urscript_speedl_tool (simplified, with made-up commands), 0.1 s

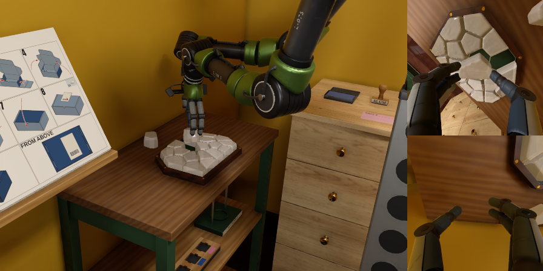R -15 553 1465, 0 100 0, -33 1 -94, 48, tips 0 -33 145, 12 32 147, -12 32 147. L -9 541 1233, 6 97 -24, -24 24 94, 50, tips 0 34 145, 12 -33 146, -12 -33 147. Base. Camera 641, 2 42 91, 100 -4 0

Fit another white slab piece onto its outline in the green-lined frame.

right: speedl(in_tool([0.000, 0.000, 0.000, 0.00, 0.00, 0.00]), a=5)
right: rq_move(157)
right: set_thumb([0.000, 0.000, 0.000])
right: set_index([0.000, 0.000, 0.000])
right: set_middle([0.000, 0.000, 0.000])
left: speedl(in_tool([0.004, 0.007, 0.007, 0.00, 0.00, 0.00]), a=5)
left: rq_move(183)
left: set_thumb([0.000, 0.000, 0.000])
left: set_index([0.000, 0.000, 0.000])
left: set_middle([0.000, 0.000, 0.000])
set_base([0.000, 0.000, 0.00])
